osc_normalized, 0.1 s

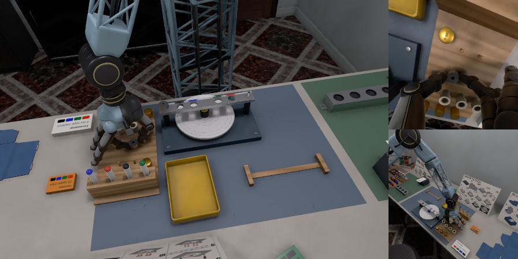R 503 -445 24, 0 0 -100, 7 -100 0, 24, tips 0 -26 175, 30 117 164, 0 22 177, -30 112 168. Base. Camera 1010 -391 620, -62 18 -77, 34 94 -6

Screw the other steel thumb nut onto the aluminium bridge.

[-0.006, 0.012, 0.087, 0.001, 0.000, 0.042, 0.88, 0.000, 0.000, 0.000, 0.000, -0.015, 0.012, 0.000, 0.000, 0.000, 0.000, -0.002, 0.010, 0.000, 0.000, 0.000]
